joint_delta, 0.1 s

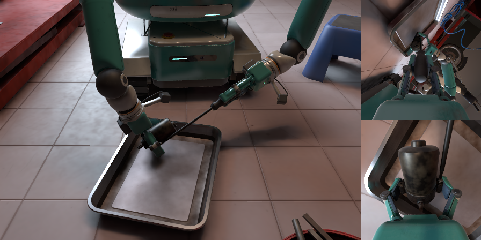R joints 14 94 48 0 46 58, 548 -144 30, -13 37 -92, 94 34 0, 85. L joints 23 80 92 85 47 122, 512 63 146, 31 -85 -42, 59 -18 79, 22. Torso joints 18. Camera 1184 -122 566, -81 7 -58, 9 100 0

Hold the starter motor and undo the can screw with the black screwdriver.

R500497502502501497490 L506492510497501339478
